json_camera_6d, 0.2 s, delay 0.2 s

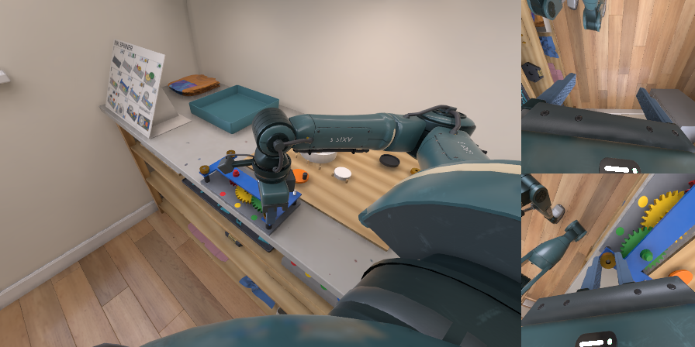R 20 88 487, 0 74 67, -13 -66 74, 25. L -370 247 179, 0 75 67, -81 39 -44, 110. Base. Head -36 42. Camera 454, 0 -75 -67
{"right": {"position": [0.020, 0.088, 0.487], "rotation": [-0.992, 0.086, -0.096, -0.128, -0.663, 0.737], "gripper": 0.025}, "left": {"position": [-0.370, 0.247, 0.179], "rotation": [0.588, 0.539, -0.602, -0.809, 0.392, -0.438], "gripper": 0.110}, "base": [0.000, 0.000, 0.000], "head": [-0.629, 0.730]}

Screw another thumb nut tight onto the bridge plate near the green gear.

{"right": {"position": [0.020, 0.088, 0.487], "rotation": [-0.717, -0.465, 0.519, 0.697, -0.480, 0.532], "gripper": 0.014}, "left": {"position": [-0.370, 0.247, 0.179], "rotation": [0.588, 0.539, -0.603, -0.809, 0.392, -0.438], "gripper": 0.110}, "base": [0.000, 0.000, 0.000], "head": [-0.628, 0.730]}
